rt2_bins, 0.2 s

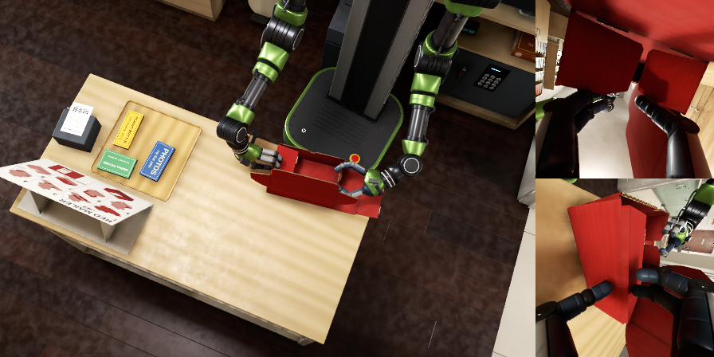R 568 -53 840, -19 82 -54, -24 49 84, 24, tips 0 -23 126, 12 22 130, -12 15 131. L 497 145 849, 36 -92 -18, 90 39 -19, 37, tips 0 23 144, 12 -31 146, -12 -31 146. Base. Camera 1128 228 2548, -28 -16 -95, -52 85 1

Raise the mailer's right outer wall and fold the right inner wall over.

0 128 128 123 128 128 128 210 128 128 128 128 128 128 128 129 129 128 128 128 128 128 128 163 128 128 128 128 128 128 128 128 128 128 128 128
